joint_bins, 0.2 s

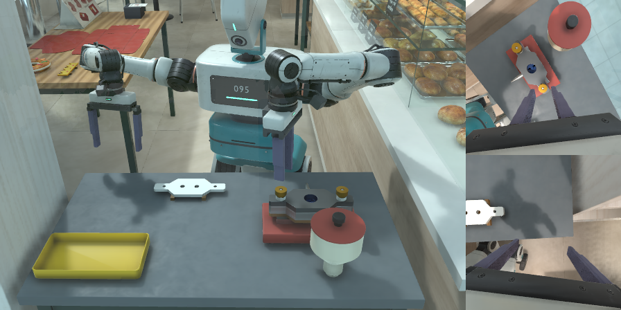R joints 146 80 -121 127 -73 98 -138, 343 -340 94, 14 1 -99, 8 -100 0, 128. L joints 128 34 -107 82 -61 101 -52, 481 206 185, 1 4 -100, 99 -14 0, 42. Torso joints 194. Base. Camera 1384 386 788, -81 -27 -52, -31 95 -3

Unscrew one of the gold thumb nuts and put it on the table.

128 128 128 128 128 128 128 255 125 134 129 137 128 120 135 84 128 128 128 128
